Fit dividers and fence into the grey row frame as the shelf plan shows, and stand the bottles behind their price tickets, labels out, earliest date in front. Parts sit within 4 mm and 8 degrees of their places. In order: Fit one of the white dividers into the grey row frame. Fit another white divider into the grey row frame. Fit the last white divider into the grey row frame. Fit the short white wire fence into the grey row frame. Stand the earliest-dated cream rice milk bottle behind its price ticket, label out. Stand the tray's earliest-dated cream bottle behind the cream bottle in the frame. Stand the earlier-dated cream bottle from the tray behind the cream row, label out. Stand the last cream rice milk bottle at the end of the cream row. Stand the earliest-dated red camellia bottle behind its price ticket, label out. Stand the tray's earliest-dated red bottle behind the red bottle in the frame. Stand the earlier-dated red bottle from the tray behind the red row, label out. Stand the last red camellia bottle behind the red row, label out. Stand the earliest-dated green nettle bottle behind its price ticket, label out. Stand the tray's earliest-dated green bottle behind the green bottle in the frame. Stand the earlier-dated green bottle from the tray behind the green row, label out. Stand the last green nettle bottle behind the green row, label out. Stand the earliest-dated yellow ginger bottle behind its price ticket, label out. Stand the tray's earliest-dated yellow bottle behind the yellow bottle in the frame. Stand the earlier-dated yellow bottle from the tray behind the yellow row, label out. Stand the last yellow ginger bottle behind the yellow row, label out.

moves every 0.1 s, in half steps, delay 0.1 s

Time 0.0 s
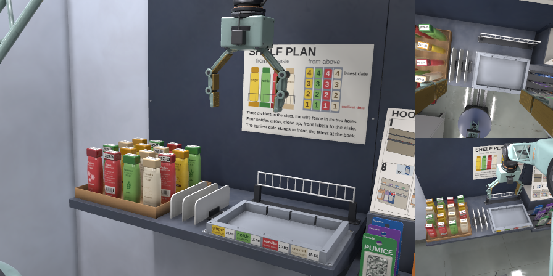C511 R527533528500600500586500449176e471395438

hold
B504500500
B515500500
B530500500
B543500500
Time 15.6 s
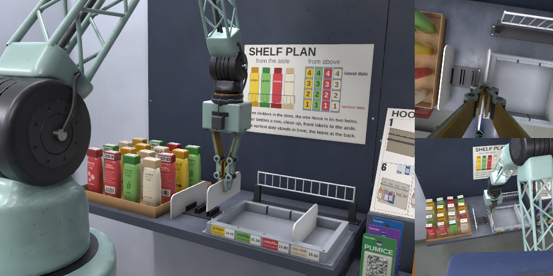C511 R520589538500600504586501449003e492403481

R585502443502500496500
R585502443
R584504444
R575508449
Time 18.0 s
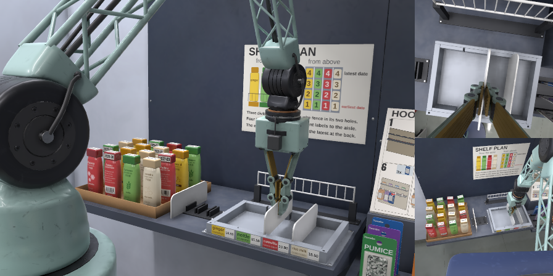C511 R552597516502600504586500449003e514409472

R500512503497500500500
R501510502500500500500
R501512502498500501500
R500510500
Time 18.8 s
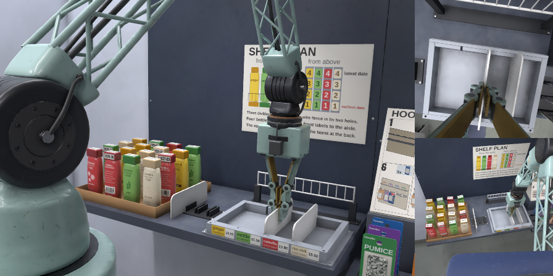C511 R552601517500600500586500449003e516412476

hold
hold
R500500500500500500518
hold
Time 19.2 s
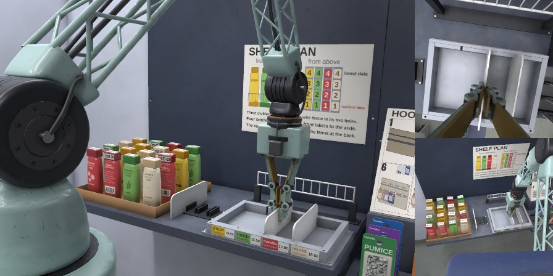C511 R552601517500600500586500449003e516412476

hold
hold
hold
hold
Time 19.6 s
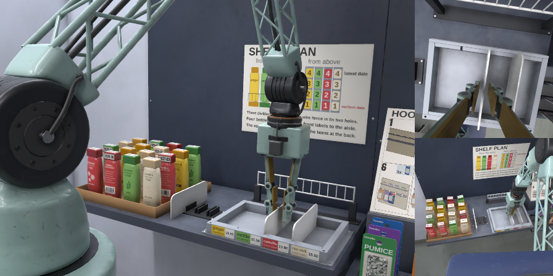C511 R552601517500600500586500449024e516412476

hold
R500482500
R498462501
R493444504
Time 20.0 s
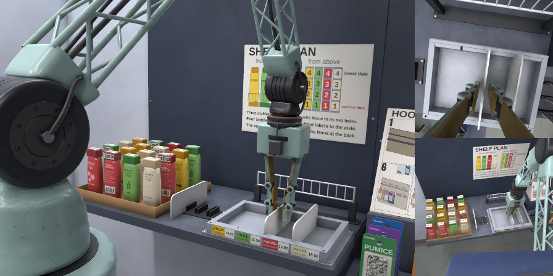C511 R552599517500600500586500449024e514410474

R480442511
R453456531
R426474548
R412490560
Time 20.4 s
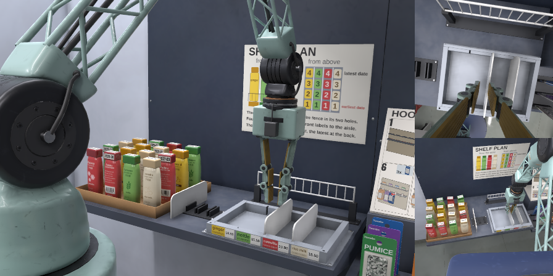C511 R542588523501600500586500449024e504403473

R407498561
R407502561
R407504561
R406502559
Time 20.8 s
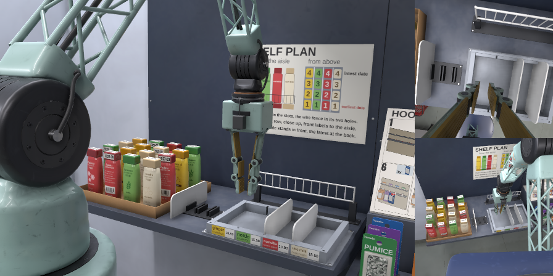C511 R522587536501600499586498449024e490403482

R406502559
R407502561
R409502559
R412504557
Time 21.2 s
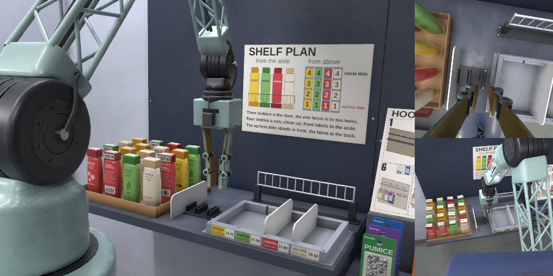C511 R505588548502600499586498449024e478404489

R423502551
R445502537
R467502522
R486502509
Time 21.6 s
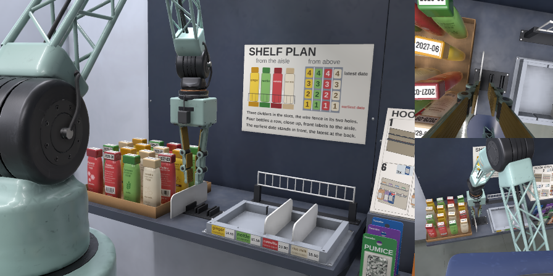C511 R490588557502600499586498449024e470406494

hold
R502500499
hold
R500502500
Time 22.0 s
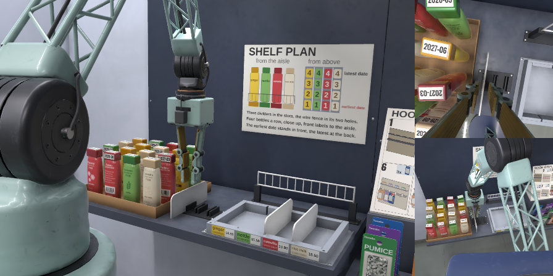C511 R489588558500600500586500449024e470406494

R500518500
R500538500
R500554500
R501556502500500500496
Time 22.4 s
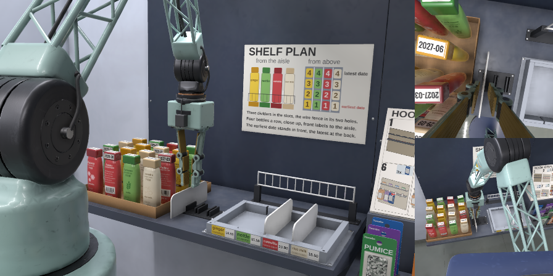C511 R489594558500600500586500449024e471410498

R500542500
R500522500
R499506498
hold
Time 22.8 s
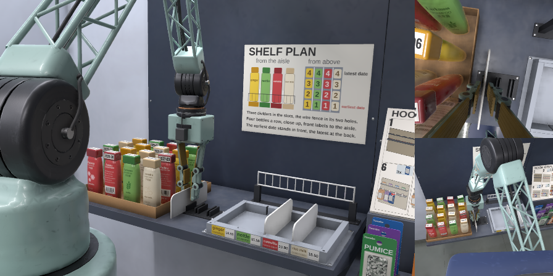C511 R489601558500600500586500449020e472414502

hold
R500500500500500500480
hold
hold
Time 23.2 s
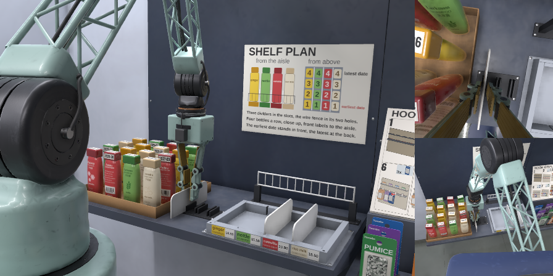C511 R489602558500600500586500449003e472414502

hold
hold
hold
R500482500
R500464500
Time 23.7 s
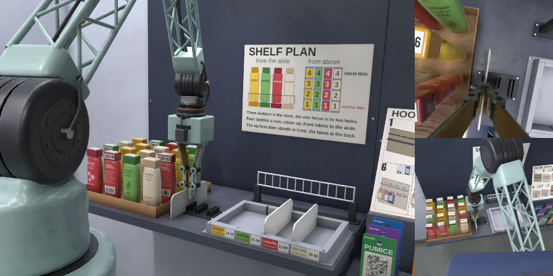C511 R489599558500600500586500449003e472413501

R503450497
R511448494
R533458478
R559476459500502500500
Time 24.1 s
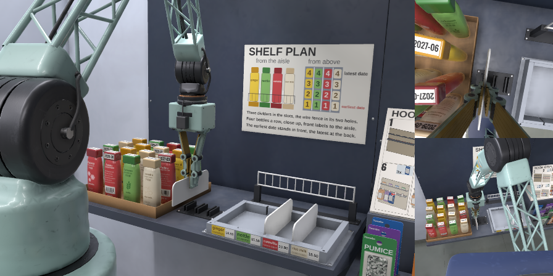C511 R492590556500600500586500449003e472407494

R579492448503502500500
R584498441503500497500
R587500442503500495500
R587502442503500495500
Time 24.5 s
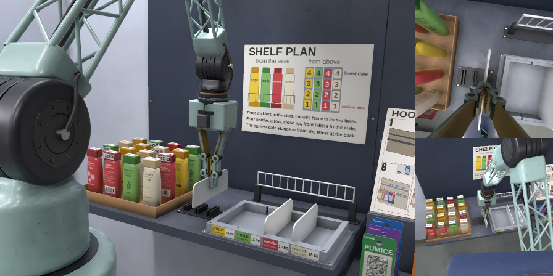C511 R512589542501600504586502448003e484403485

R588502440
R585504440499500496500
R578506446
R567510452
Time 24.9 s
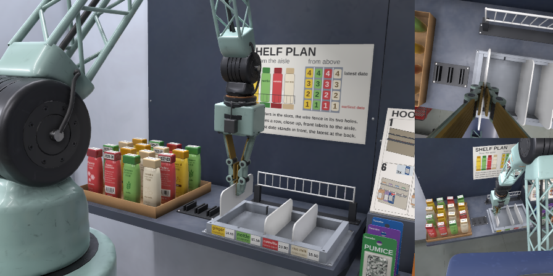C511 R530590530501600505586502449003e496402478

R549510465
R529508479
R511504491
hold
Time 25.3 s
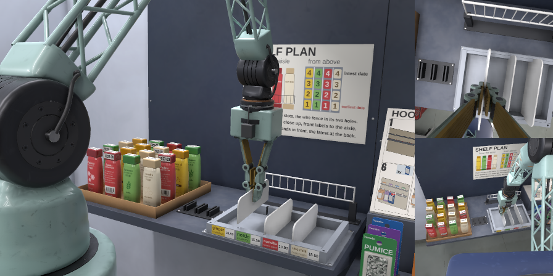C511 R536591526502600505586500449003e501403475

hold
hold
hold
R501502502
R503506500502500499500
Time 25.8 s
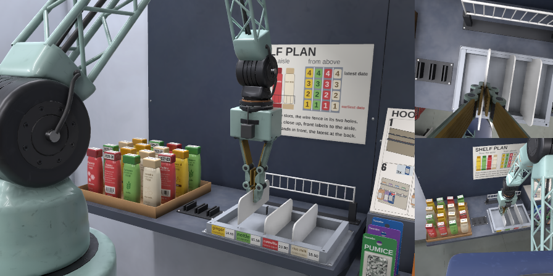C511 R536591526503600504586500449003e501403476

R502508499
R500510500
R500510500
R499510498
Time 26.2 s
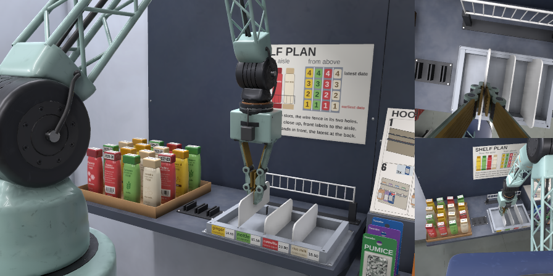C511 R536593526503600505586500449003e501405477

R499508496
R497510497
R499512498
R501512502
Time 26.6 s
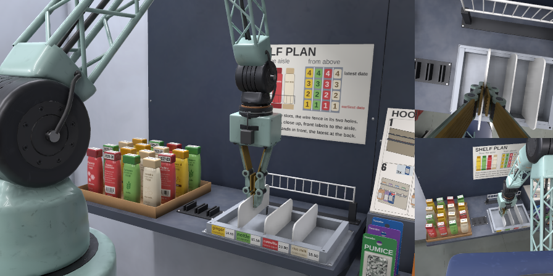C511 R536595525503600505586500449003e502406478

R503510503497500503500
R503510503495500504500
R503510503494500502500
R501510502496500501500
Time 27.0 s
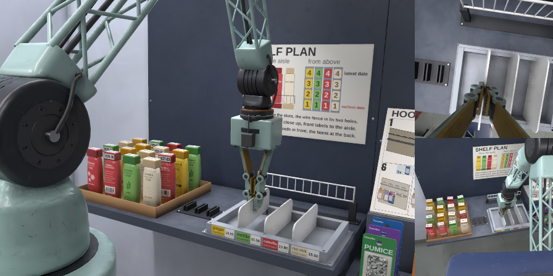C511 R536598526501600502586500449003e504409480

R501510502498500501500
R500512500
R500512500
R500510500
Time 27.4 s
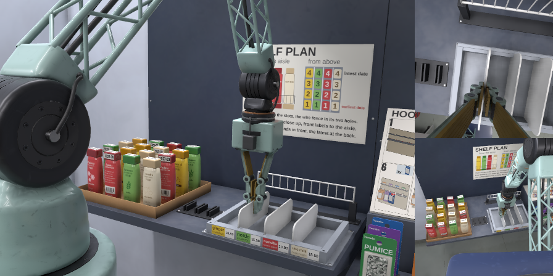C511 R536600526500600501586500448003e505411482

R500506500
hold
R501500502500500500500
hold
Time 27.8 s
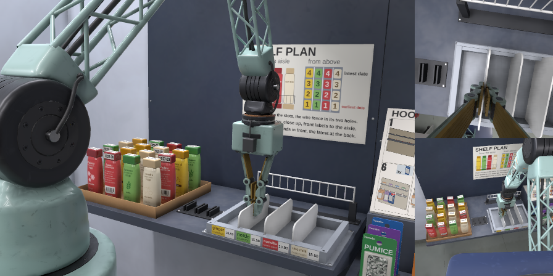C511 R536601526500600500586500449003e505411483

R500500500
R500500500500500500518
hold
hold
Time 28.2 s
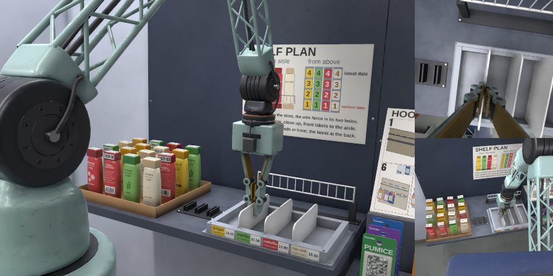C511 R536601526500600500586500449003e505411483

hold
hold
hold
hold
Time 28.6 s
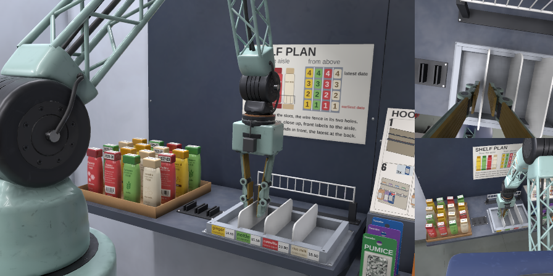C511 R536601526500600500586500449024e505411483

hold
hold
hold
R500482500
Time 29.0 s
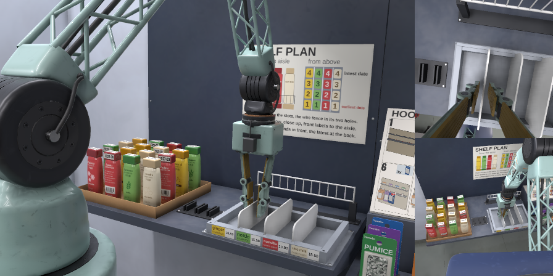C511 R536601526500600500586500449024e505411483

R501460502
R506440508500504500500
R515436519500514500500
R532448536498542501500
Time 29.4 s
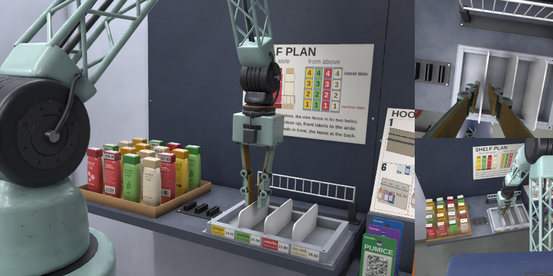C511 R538590528500600501583500445024e502405477

R544464550498570501500
R550480557498582501500
R547486554500582500500
R547490554502580499500
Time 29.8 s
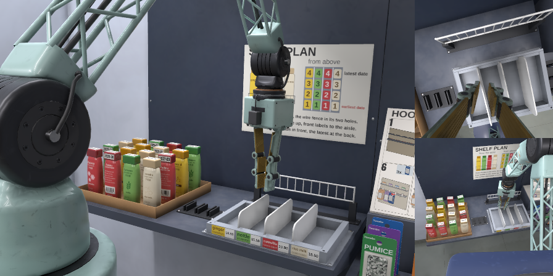C511 R548584539499600499541500409024e504408479

R549490556502582499500
R547490554502582499500
R547490554502580499500
R549488556503574497500
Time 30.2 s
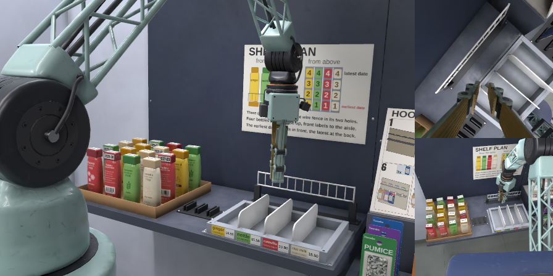C511 R558581551499600499480499402024e509414484

R552488560503560497500
R550490557502542499500
R537492542502520499500
R522496526
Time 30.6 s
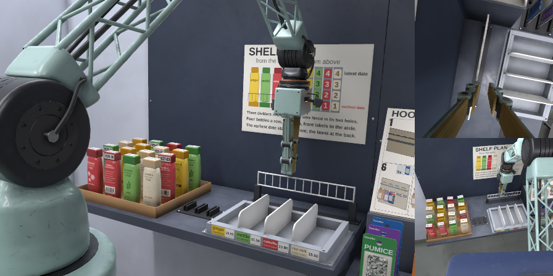C511 R568579562498600499449498414024e513422489

R509498511
hold
hold
hold
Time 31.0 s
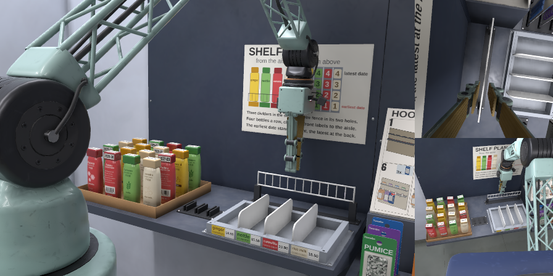C511 R569579564499600500449499414024e514422489

R500522500
R500546500
R500566500
R499566498502500499496
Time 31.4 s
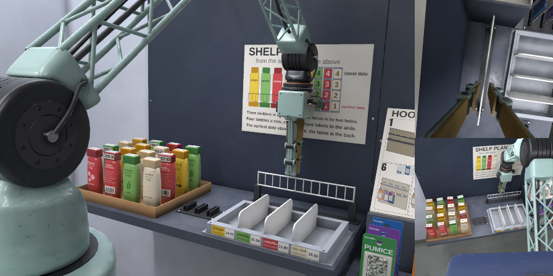C511 R569585564499600500449499414024e516427492

R499548498
R500524500
hold
hold
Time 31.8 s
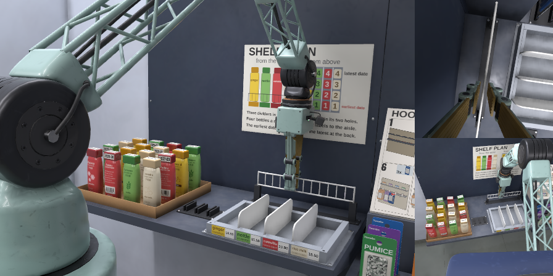C511 R569594564500600500449500414020e517430493

hold
R500500500500500500480
hold
hold
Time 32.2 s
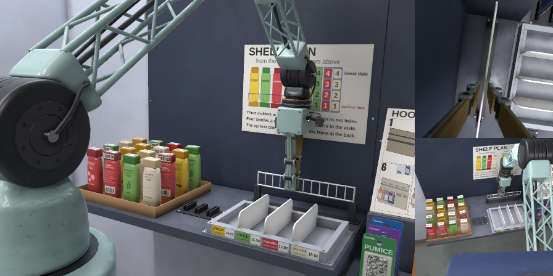C511 R569594564500600500449500414020e517430493

hold
hold
hold
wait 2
R500482500
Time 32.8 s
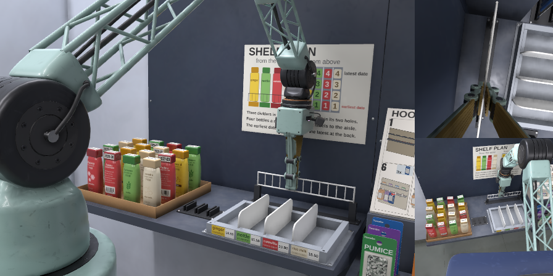C511 R569594564500600500449500414003e517430493

R499462498
R496446493
R492446484
R476460458
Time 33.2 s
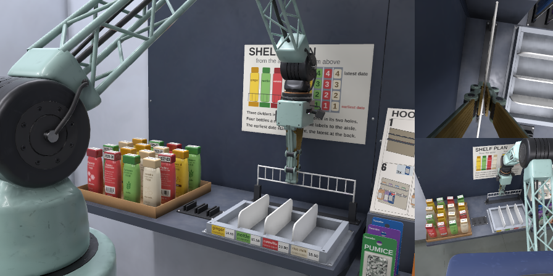C511 R568584562500600501449501414003e514423489

R457480429
R446494412
R444498406
R445504405
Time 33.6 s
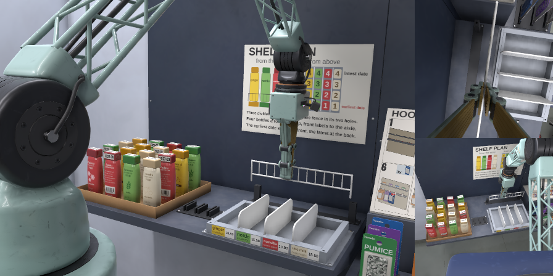C511 R558582545501600503449503414003e508410479

R445504405
R444504406
R444504406
R445504408494500502500
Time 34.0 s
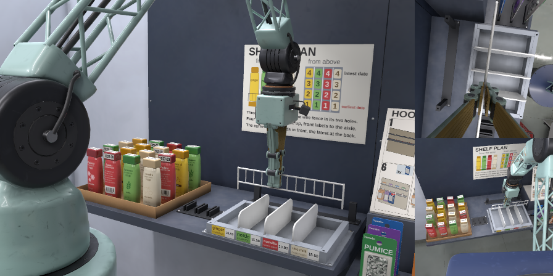C511 R547583527501600503449503414003e503401470

R444504406
R444506406
R447510414
R460526432
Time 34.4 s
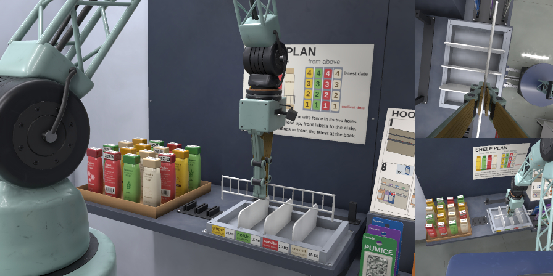C511 R533584504501600502449502414003e499394462

R474542456
R488546479
R496534495
R500518500
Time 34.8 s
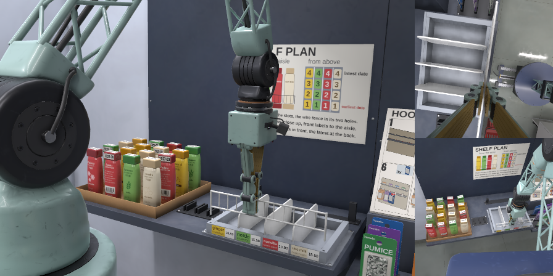C511 R530592498500600500449500414003e503398466

hold
hold
hold
hold
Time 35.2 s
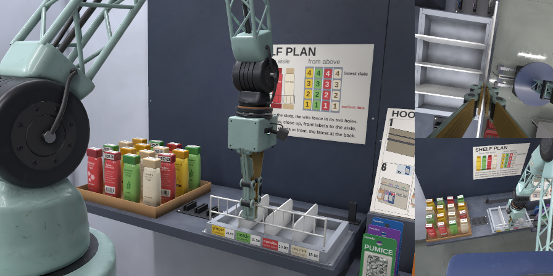C511 R530593498500600500449500414003e503398466

R500504500
R501508502
R501512502
R500512500
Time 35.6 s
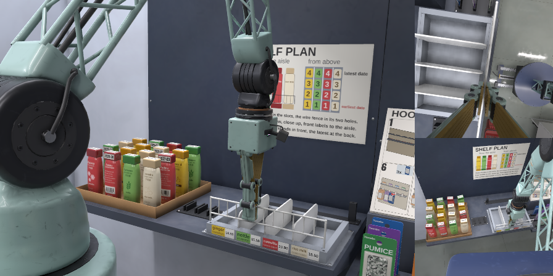C511 R530595498500600500449500414003e504399467

R500510500
R500510500
R500510500
R500512500
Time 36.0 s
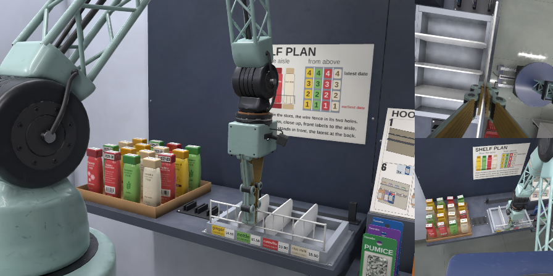C511 R530598498500600500449500414003e505401469

R500510500
R500510500
R500510500
R500512500
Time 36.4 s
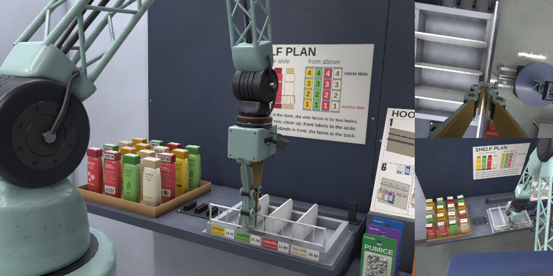C511 R530600498500600500449500414003e507403470

R500510500
hold
R500500500
hold
hold
